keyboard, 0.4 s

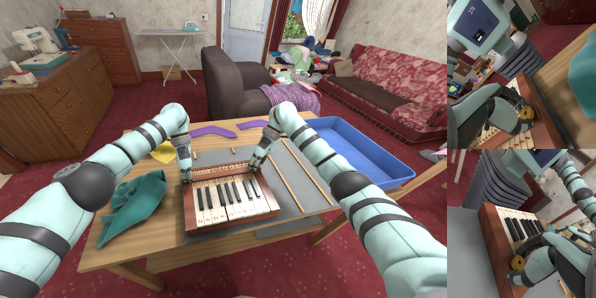R 148 459 399, 0 100 0, -74 0 -67, 32, tips 13 17 104, 20 62 106, 6 62 105. L -113 456 337, 0 100 0, -42 0 91, 18, tips 12 -23 104, 20 -54 106, 6 -52 106. Base. Head -12 33. Camera 547, 2 69 72, 100 -4 0

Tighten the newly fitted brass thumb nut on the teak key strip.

R> x1 L> a1 q4 z4 thumb 0 7 1 index 1 -7 1 middle 0 -5 1
